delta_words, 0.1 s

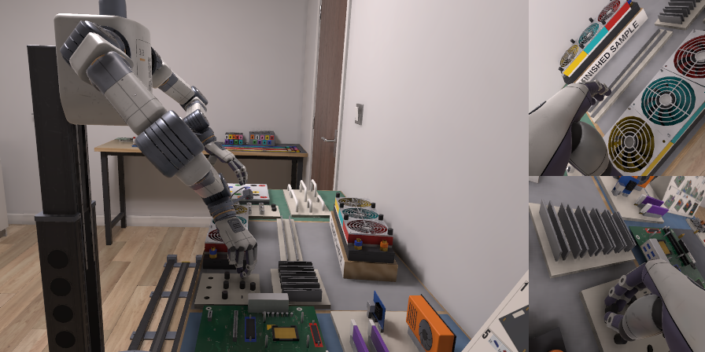R -40 464 930, 1 100 0, 67 0 -74, 6, tips 15 36 124, 24 56 126, 7 57 126, -9 40 61, -21 40 56. L -134 326 1304, 0 100 0, -95 0 30, 96, tips 15 28 114, 21 -121 115, 4 -122 116, -13 -122 112, -28 -117 92. Base. Camera 1299, 1 22 97, 100 -3 0

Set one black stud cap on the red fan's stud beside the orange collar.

R right 1 up 25 away 16 ccw 3 close 6t501510497i499494498m500494498r500500498l500500499 L right 0t500500500m500500500r500501500l500498499 B500500500
